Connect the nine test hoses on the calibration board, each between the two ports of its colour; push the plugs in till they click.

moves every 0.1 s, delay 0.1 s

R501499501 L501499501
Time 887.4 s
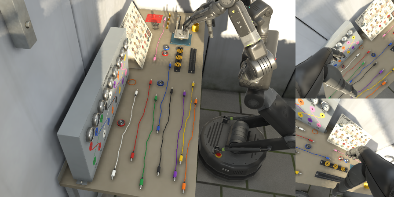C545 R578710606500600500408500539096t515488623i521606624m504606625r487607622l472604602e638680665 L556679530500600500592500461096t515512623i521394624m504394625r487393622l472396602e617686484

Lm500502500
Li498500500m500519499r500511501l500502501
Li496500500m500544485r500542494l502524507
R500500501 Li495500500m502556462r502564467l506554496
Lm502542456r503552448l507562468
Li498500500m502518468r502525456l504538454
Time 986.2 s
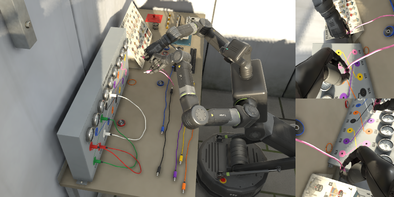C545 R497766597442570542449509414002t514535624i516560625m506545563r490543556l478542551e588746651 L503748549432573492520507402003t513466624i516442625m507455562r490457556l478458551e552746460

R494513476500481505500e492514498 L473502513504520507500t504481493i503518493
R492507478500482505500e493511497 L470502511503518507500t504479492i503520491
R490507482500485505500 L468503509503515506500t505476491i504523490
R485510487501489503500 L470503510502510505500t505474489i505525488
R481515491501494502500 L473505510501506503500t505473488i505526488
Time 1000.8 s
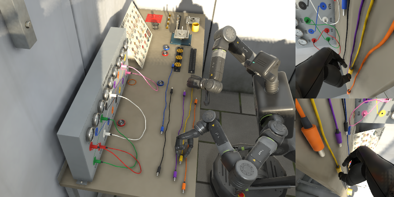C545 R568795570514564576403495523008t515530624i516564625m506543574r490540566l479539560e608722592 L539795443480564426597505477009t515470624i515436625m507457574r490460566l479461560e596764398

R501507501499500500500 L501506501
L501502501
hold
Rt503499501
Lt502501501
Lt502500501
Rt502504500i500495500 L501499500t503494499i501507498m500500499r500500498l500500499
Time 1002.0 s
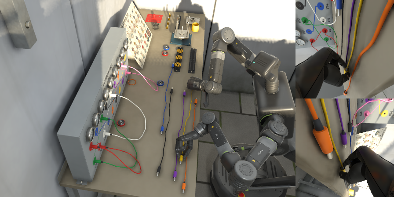C545 R568797570514564575403495523003t513533625i515560627m506543574r490540566l479539560e607724591 L539798443480564426597504477002t514466623i516441624m507457570r491460563l479461556e595765399

Rt503514495i503485494m500500497r500500497l501500497 Lm500500497r500500497l500500498
Rt503516495i503484494l501500497 Lm500500497r499500497l500500498
Rm500500497r500500497l501500497 Lt501496499i501505499m500500497r499499498
R502499501t503518494i503482493m500500497r500500497 L501498500t501494498i501508498m500499498l500499499
R502495500t504525489i505474488m500500497r500500497l500500498 L501494501t502490497i502511497m500499498r500499499l500499499
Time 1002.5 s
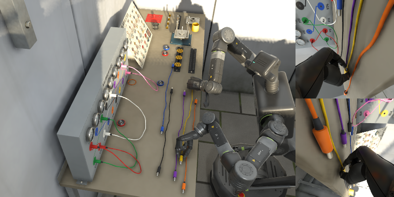C545 R568797570514564575403495523001t514535624i516559625m506544571r490540562l479539556e607724592 L539797443480564426597505477003t514466624i516440625m507457566r490460559l479460553e595765398

R501490499t504526489i505473487m500500497r500500497l500500498 L501489503m500499498r500499498
R499482497500498500500t503523491i504476490m500500497l500500498 L502481509500502500500t501489497l500499499
R497476498499496499500t502515495i503484494m500500497r500501497l500501498 L503475515500504499500t501488497i501510497r500499499l500499499
R495472501498492498500t502512497i502488496m500500497l500501498 L503472524500508498500m500500499r500499499l500499499
R492471505498488498500m500500497 L502471533500512496500t501489497i501511496
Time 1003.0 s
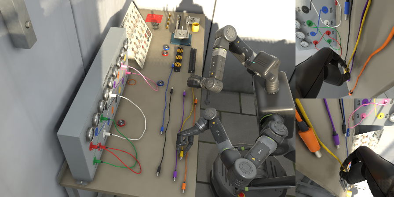C545 R567790569512565575402496519001t514535624i516559626m507544566r491540558l479540553e609722592 L539790447478564427597504474003t514466624i516441625m507455564r490459557l478458552e594763400

R489471509497483497500r499501499l500501499e524491528 L501471542500516494500
R487472511496480496500t503513496m500501498l500501499e526494534 L501472546499518493500i502512496r500499499e485481521
R486472512496479496500e524503540 L501472547499519493500e486480522
R487472512496479497500t503516494i503485494r500501499l500501499e518515543 L502472547500519494500e488481522
R487473513496479496500t503519493i503482493 L501473547500520493500e488483522
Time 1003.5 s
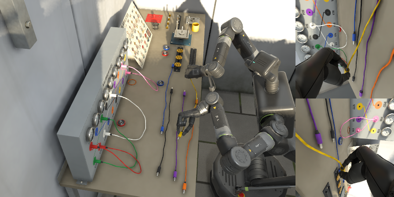C545 R561777573494569572401502490002t514534624i516559625m507545563r490542557l478541551e620718607 L539777467465566434586494449002t514466624i516441625m507455563r490457556l478458551e588754409

R486473513496480496500t503521492i503480492r500502499 L501472547500520493500
R486473513497480496500t503523491i503477490 L501472545500519494500
R488475511497481497500t504526489i505475488 L501475541500517494500t501486496i502514495
R491480509497485498500t504527488i505473487 L501481531500514496500t502483494i503517493
R494487506498490499500 L501487521501510497500t502486495i503514495
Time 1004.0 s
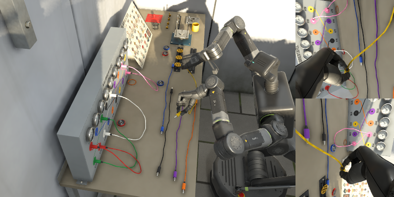C545 R553765578476574563410506458001t513535624i516558625m507545563r490543556l478542551e629725623 L539765489454571446565485425002t514466624i516441625m507455563r490457556l478458551e583746421

R497493502t505523490i505476489 L501493510t502484494i503516493
Rt504515495i503484494 Lt502489496i502511496
Rt503512497i502488496 L500499500500500500500
R501499500500500500500t503512496
hold
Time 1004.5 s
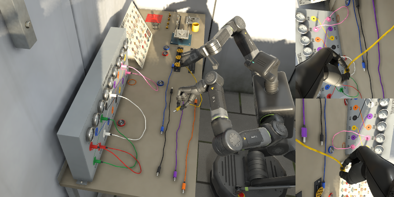C545 R552763579472575561412506452002t514534624i516558625m507545563r490543556l478542551e631727626 L539763494452572450559485421003t514466624i517441625m507455563r490457556l478458551e581745424

hold
hold
hold
R502499499 L501500498
hold
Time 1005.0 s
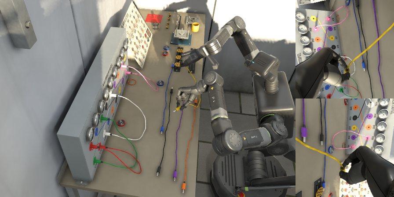C545 R552763580472575560412506452002t514534624i516559625m507545563r490543556l478542551e631727626 L539763494452572450559485421003t514466624i517441625m507455563r490457556l478458551e581745424

hold
R501498499500500499500
hold
hold
hold
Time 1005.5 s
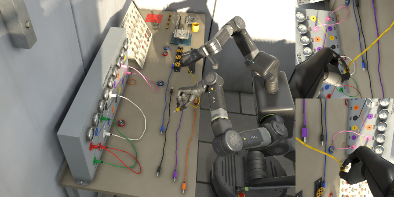C545 R552763579473575561412507452002t514534624i516559625m507545563r490543556l478542551e631727626 L539763493452572450559485421003t514466624i517441625m507455563r490457556l478458551e581745424

hold
hold
B504502500
B514506500
B528513500
B540519500
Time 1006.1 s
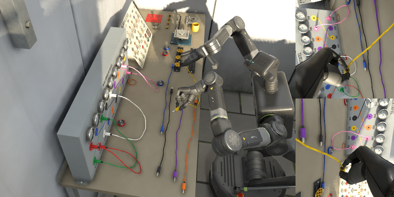C545 R549762579473575560412507452002t514534624i516559625m507545563r490543556l478542551e629727625 L537762493451571450560485421003t514466624i517441625m507455563r490457556l478458551e579745423

B548523500
R498500498 B549523500
B545521500
B534516500
Lt503489497 B520509500
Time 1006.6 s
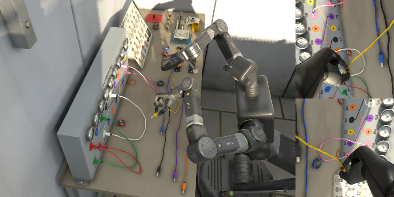C545 R522764571474575561412508452002t514534624i516559625m507545563r490543556l478542551e605727618 L509764485452572450559484421003t514466624i517441625m507455563r490457556l478458551e555746417

R505497501500500501500
hold
L504497502
hold
hold
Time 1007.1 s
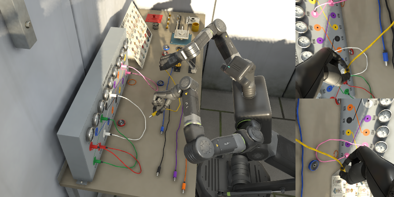C545 R521762571473575561412507452002t514534624i516559625m507545563r490543556l478542551e600727617 L508762485452572450559485421003t515466624i517442625m507455563r490457556l478458551e550745415

hold
hold
hold
hold
hold
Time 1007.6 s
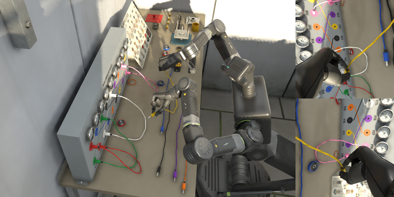C545 R520763571473575561412507452002t514534624i516559625m507545563r490543556l478542551e599727617 L507763484452572450559485421003t515466624i517442625m507455563r490457556l478458551e550745415

hold
hold
hold
hold
hold
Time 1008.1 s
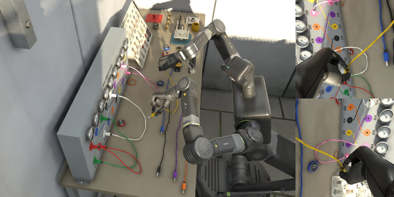C545 R520763571473575561412507452002t514534624i516559625m507545563r490543556l478542551e599727617 L507763484452572450559485421003t515466624i517442625m507455563r490457556l478458551e549745415

hold
hold
hold
hold
Rt501513496
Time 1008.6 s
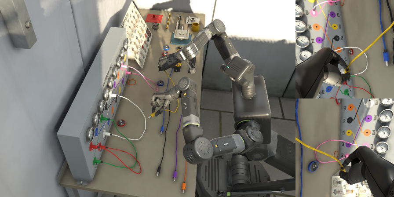C545 R520763571473575561412507452002t514534624i516559625m507545563r490543556l478542551e599727617 L507763484452572450559485421003t515466624i517442625m507455563r490457556l478458551e550745415

hold
R500498500500499500500 L501499503500501500500
R498496502500497501500 L501499509500503500500
R494495504499493502500 L502499519501507501500
R489493508498488503500 L502499530501512502500
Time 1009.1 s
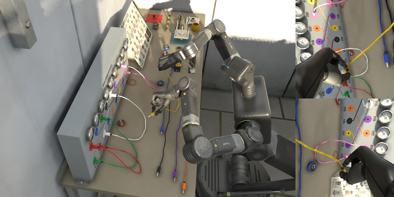C545 R519762571471575560414507450002t513534624i516559625m507545563r490543556l478542551e600727617 L507763487451572451557485420003t515466624i517442625m507455563r490457556l478458551e549745416

R484490510497484504500 L502500540502515502500
R481488512497481505500 L501500547502517502500
R480489512497480505500t502514496i502486495 L501500549502519502500e490503523
R480489512497480505500t503517495i503484494 L501500549502519502500t502487496i501511496e491503522
R480488512496480505500t503520493i503481492 L501500549503519502500
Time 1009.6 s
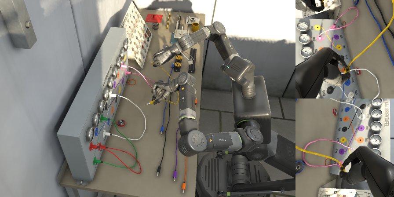C545 R510758576451574545431499428002t513534624i516558625m507545563r490543556l478542551e603735625 L507763508438571468534488407003t515466624i517441625m507455563r490457556l478458551e545747425

R481488512497480505500t504522491i504478491 L500502548503519502500t503484495i502514495
R480488512497481505500t504525490i505476489 L495502545502519502500t502487496i502511496
R481489511498481506500t504527488i505473487e495514504 L488504538502518503500t502484495i502514495
R482490510498482507500 L476508530502517503500t503482493i503517493
R484490509499482507500t504524490i504476489 L463512521502517505500t503479492i503520492
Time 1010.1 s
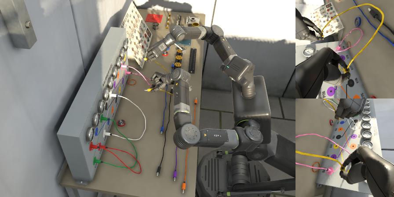C545 R499753581434571523458490410001t513535624i516558625m507545563r490543556l478542551e603744629 L504765531429570491505492400002t515466624i516441625m507455563r490457556l478458551e541750437

R484493508500484507500t505526489i504473487 L456516514501515505500t503477490i504522490
R483495506500486506500t506523490i503475488 L454518510501513505500t503475489i504525488
R482497504500490505500t506515495i500483493 L458518509501510504500t504475489
R480500500501494503500t507510497i500488496 L466519510501506503500e496515513
R478502498501497502500 L473519510501503502500
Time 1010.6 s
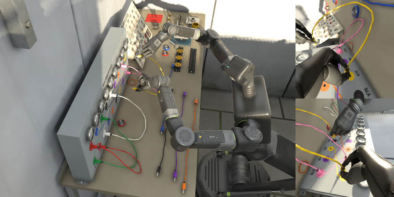C545 R490751584424565506481486403001t512535624i516559625m507545563r490543556l478542551e597750629 L483773539424565508484493402001t514464623i517441625m507455563r490457556l478458551e538761441

R478505496t505512496 L478519509
R481504496t502512496e483499488 L482516507t503482494i502519492
R486503497 L487511505500500500500t502491497i500511496m500499499
R492500498 L493506503
Lt503490497
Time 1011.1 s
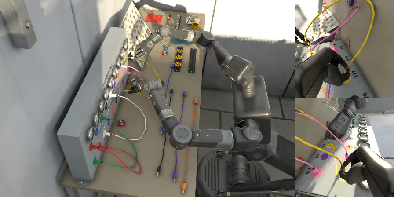C545 R480753583423564505482486403002t515535624i516559626m507545563r490543556l478542551e589751624 L473781543424564509482493402002t514465624i517441625m507455562r490457556l478458551e537765448

R500499498
hold
hold
hold
hold
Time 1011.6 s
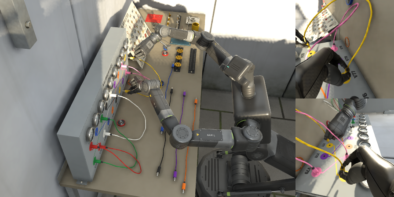C545 R480753583423564505482486403002t515535624i516559626m507545563r490543556l478542551e589751623 L473782544424564509482493402003t516466624i516441625m507455562r490457556l478458551e537766448

R501498498 L501498499
Rt500512496i502487495 Lt501488496m500500501
hold
hold
Lt500489497
hold
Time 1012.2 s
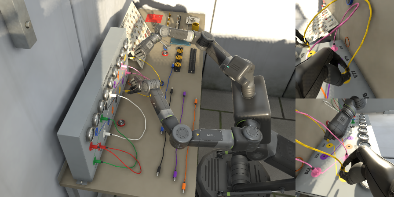C545 R480753583423564505482486403002t514535624i516559625m507545563r490543556l478542551e589751623 L473782544424564509482493402003t515466624i516441625m507455563r490457556l478458551e537766448

hold
hold
R500498499500499500500 L500498499500501500500
R498498499 L499498499
R496498499500499499500 L497498500500502500500
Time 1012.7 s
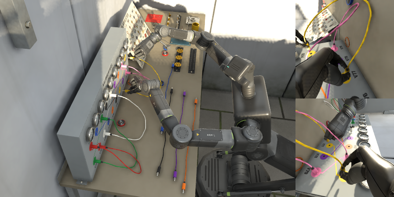C545 R480753583423564504483486402002t514534624i516559625m507545563r490543556l478542551e588751623 L472782544424564510482493402003t515466624i516441625m507455563r490457556l478458551e537766448

R495499499500499499500 L495498500
R494499499500499499500 L493498500
R493499500 L493498500
R493499501 L493499500
R493499501 L493499499
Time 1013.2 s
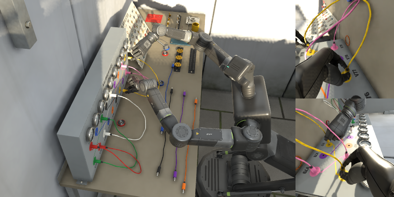C545 R476753583424565503484486402002t514534624i516559625m507545563r490543556l478542551e585751620 L469781544424564511480493402003t515466624i516441625m507455563r490457556l478458551e537766451

R493499501 L492499498
R492499501 L492499498
R491499502t501515495i503484494 L490500498t500486495i502513495
R490501502t500518494i503482493 L489501499t500483494i503516494
R491502502t500521493i503479492 Lt499480493i503518493
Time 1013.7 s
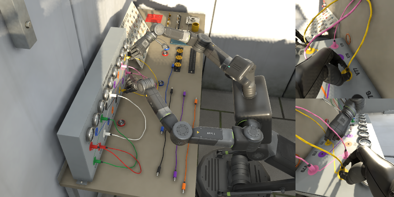C545 R474752584424565503484486402002t515535624i516558625m507545563r490543556l478542551e582751617 L467781544424564511480493402003t516466624i516442624m507455563r490457556l478458551e537766453

Rt501523491i504477490 Lt500478491i504521491
Rt502526489i505475488 Lt501475490i504523490
Rt501527488i505473487 L495500497t501474489i505524489
hold
Rt501526489
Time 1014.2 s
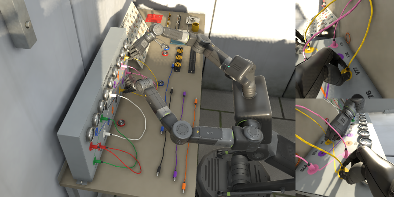C545 R473753584424565503484486402001t515535624i517558625m507545563r490543556l478542551e581751616 L466781545424565511480493402002t515465624i516442624m507455563r490457556l478458551e537766455

R495501501t502532485i505468483 L494500497t501469485i506530484
R493501502t502533484i505467482 L491501497t501468484i506531483
R490502503 L488501497
R487503504 L485502497
R484504505t504533484 L483503496t504468484
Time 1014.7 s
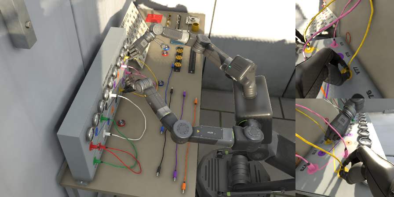C545 R472753585424565503485486402001t515536624i517558625m507545563r490543556l478542551e580751615 L465781545425565511479493402001t516464623i517442624m507455563r490457556l478458551e537767456

R482504506 L481504496
R482505507 L480504495
hold
hold
L486505495
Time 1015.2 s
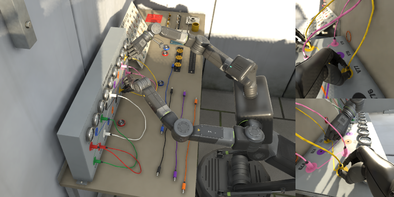C545 R470752585424565502485486402000t521536623i517559625m507545563r490543556l478542551e577751612 L463781545425565512479493403001t519463623i517441625m507455563r490457556l478458551e537767458

hold
R489506505t499525489i504473487
R491504503t499509497i501490497
R495502502500501500500t500499500i500501500
R500500500i500501500
R506499497500500500500t499498500i500501500e512498511
R512499495500501501500t499498500i500501500e515497516
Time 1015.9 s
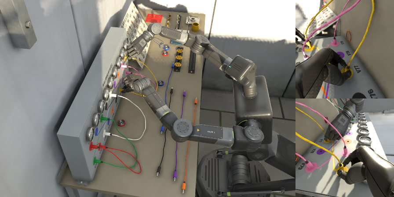C545 R470752585424565502485486402003t521534624i517561626m507545563r490543556l478542551e578752613 L463781545425565512479494403001t520463623i517441625m507455563r490457556l478458551e537767458

R516500494e518499518
R515501494500502501500t500499500
R512500495m500500501r500499501l500500501
R506501497501501500500t497499501i499501500m500499505r500498504l500498504
Rt496498501m500498507r500499503l500499503
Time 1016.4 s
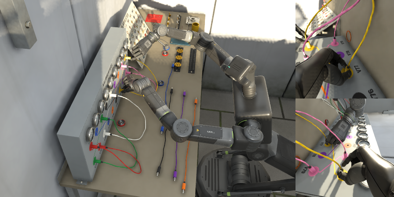C545 R477752583423563504483486403006t521532624i517562626m507545563r490543556l478542551e585751620 L463781545425565512479493403001t520463623i517441625m507455563r490457556l478458551e537767458

R499501499t496498501m500499504r500498506l500499504
Rt497499500m500500506r500499504
Rr500500504l501498504
Rm500500505r500500503
Rl501499503
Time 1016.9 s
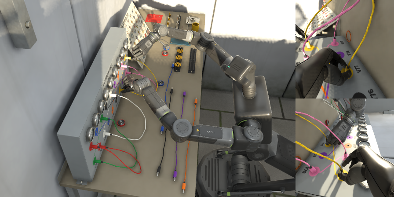C545 R478752583423564505483486402007t516530624i516563626m507543572r490541563l478539557e586751621 L463781545425565512479493403001t520463623i517441625m507455563r490457556l478458551e537767458

R497501499r500500502
R496502499r500500502
Rl500500501
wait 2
R497501499t499505500i500494500
R497502500500501500500
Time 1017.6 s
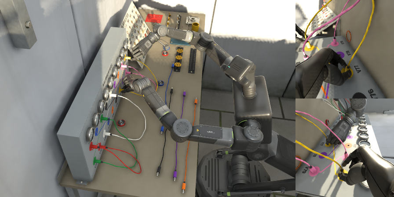C545 R477752583423564505483486402007t516530624i516563626m507543574r490541566l479539560e585751620 L463781545425565512479493403001t520463623i517441625m507455563r490457556l478458551e537767458

Rt500505500i501493500
Rt500505500i501493500
R498501499t500505500i501493500
Rt500505500i500496499
R496501499t500505498i501492497r500500499
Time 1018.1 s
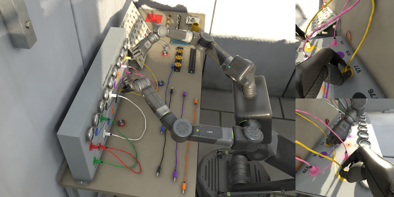C545 R477753583423563505482486403000t515537625i516555627m507543574r490541566l479539560e585751620 L463781545425565512479493403001t520463623i517441625m507455563r490457556l478458551e537767458

R494501500t501513496i502485495m500500498r500500497l500501498
R491501501t502519493i504478492m500500497l501500497
R489501503t502520492i504478491m500500497r500500497l501501497
R485503504m500500497r500500497l501501497
R482505506m500500497r500500497
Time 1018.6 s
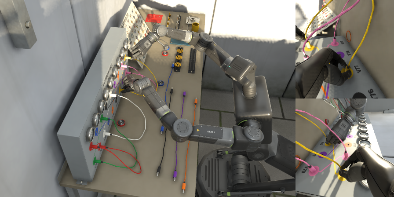C545 R476752583423564505482486403000t517537625i516552626m507543571r490541563l479539557e584751619 L463781545425565512479493403000t520463623i517441625m507455563r490457556l478458551e537767458

R480508507t499515495i502484494m500500497r500500497l500500498
R478509509t498510497i501491497m500500497r500500497l500500498
R479511509t496508498i498493497m500501498r500501498
R481514507
Rt496506498m500500501r500501501l500500501 L487505496500499500500
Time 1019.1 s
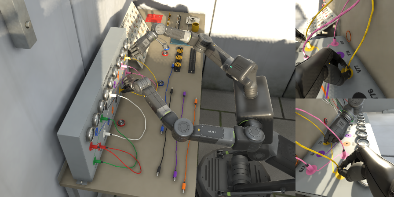C545 R475751584423564503483485403000t520540624i520551626m507543567r490541559l479540554e581751616 L463781545424564512479493402000t520463623i517440625m507455563r490457556l478458551e537767459

hold
Rr500500502
R485511506t497506498i501495498m500500501l500500501
R489508505501501500500t496500499i499502500m500500503r500499503l500500502
R493506502500501500500t496494500i498510501m499500505r500499505l500500503
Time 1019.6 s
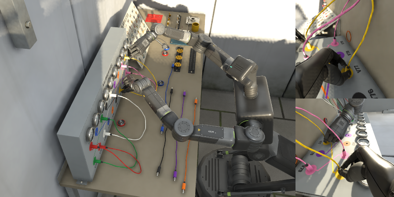C545 R474751584423564504483485403000t519539624i517550625m507543568r490541561l478540555e580751616 L463781545425565512479494403000t520463623i517440625m507455563r490457556l478458551e537767459

R499503500t496492500i498513500m499500506
R503503498t496491501i498514501e511496509
R508505496t497492501i498512500l500500501e513496511
R510503496501500500500t499497500i499505500e512499510
Rt501500500i500501500
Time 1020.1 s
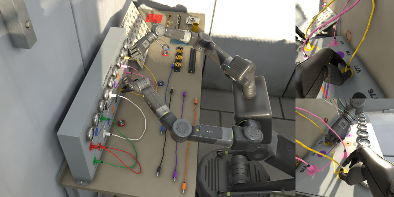C545 R475752583423564504483485403008t515530624i515564625m506544575r490540566l478540558e584751619 L463781545425565512478494403000t521463623i517440625m507455563r490457556l478458551e537766458

Rt501501500i500498501l501499501
Ri500498500
R499501499500500500500
hold
hold
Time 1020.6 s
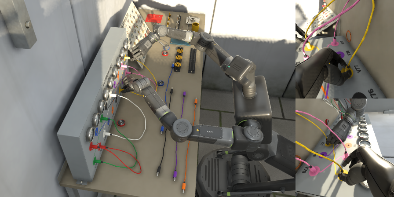C545 R477753583423563505482486403008t515530624i515563625m506543575r490540566l479539559e585751620 L463781545425565512478494403000t521463623i517441625m507455563r490457556l478458551e537766458

Ri500501500 L490504495t499477490i504525489
L492503496t500492497i501509497
R499500499 L495501496500499501500t500501500i501500500
R502499499 L501498497500500500500i501499500
R508495498 L511493496t499502500i501499500
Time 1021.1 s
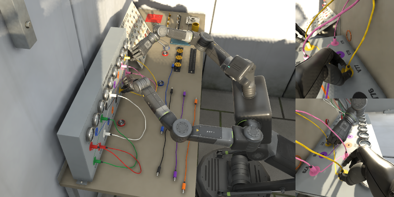C545 R477753583423564505482486403009t515530625i516564625m506543575r490540566l479539559e586751621 L462781545425565512479493403002t522464623i516439625m507455563r490457556l478458551e537766457

R517492498 L522486494e500492483
R526490499 L535480490500499501500e501489473
R531492500 L544479486500498501500t499502501m500500501r500500501l500500501e502488468
R533495501500502498500 L551481484500495500500t497503501i499500500m500501505r500500503l501502503e503488468
R533498501500505497500 L554483483499493498500t496504501m500502507r500501504l501503504e505485471
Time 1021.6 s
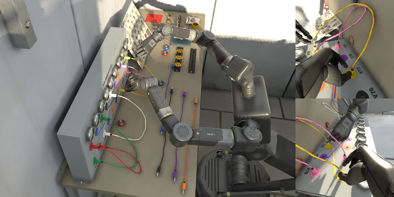C545 R485750583423563505482486403009t515530625i516564625m506543575r490540566l479539559e592750626 L473775542424564511480493402005t521466623i517438625m507455563r490457556l478458551e537762447

R533498499500509495500 L556482484499490496500t496503501i498499500m499502508r500502507l500501504
R534498496500513494500 L556481485499487495500t497502501m499501504r500501504l500501503
R532500493501516493500e520484504 L551482482500485495500m500501503r499499504
R529503491501517493500e517482501 L543484475499483495500m500500502r500500502l500500502
R524506488502519493500 L530488463499482496500m500500502r500500502l500500502
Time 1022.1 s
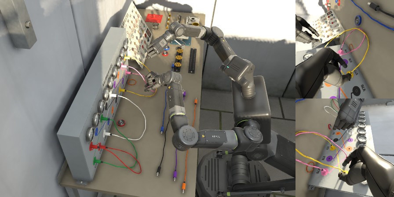C545 R501750583430569517466488407009t515530625i516564625m506543575r490540566l479539559e605747631 L499766533426568498496493400008t516470624i515437625m506457571r490459563l478461556e540753437

R521510485502520494500 L518493453498481496500m500499502
R518513482503521494500 L509497445498481497500r500501501l501500502
R516514481503521494500 L504497442498481497500r500501501e512493470
R515514481503521495500 L503497440498480497500e514493469
R516514482503521495500 L503497440498480497500e515495468
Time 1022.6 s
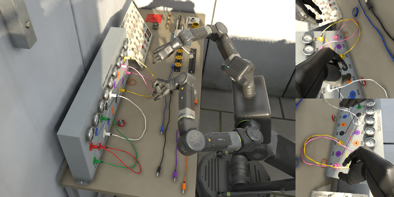C545 R511756577447574541437497423009t515530625i516564625m506543575r490540566l479539559e607738628 L508763510434571475526490404008t516470625i515437625m507457574r490460565l479461559e544748425

R516515482503521495500 L503499440498480498500e515499469
R515515482503521496500 L503501442498481499500e515502470
R515518483503521498500e478487477 L503506442498480500500e516505470
R515518484503521500500e476491477 L503510444499480502500e517508469
R515521484503521502500 L503516446500480505500
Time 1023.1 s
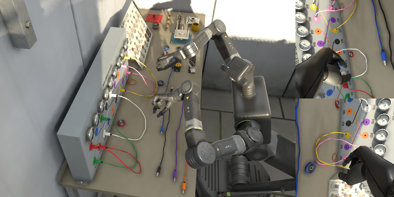C545 R519763570469574559414505449009t515530625i516564625m506543575r490540566l479539559e600728618 L509764481448572453556487418008t516470625i515437625m507457574r490460566l479461559e552747409

R514522484504521503500 L503520447500481507500
R514522484504521504500 L503522447500481507500
R514522485504521505500 L503522447500481507500
R514522486504521505500e478488459 L503522448500480507500
R514523487504520504500e479490458 L503521449500480507500
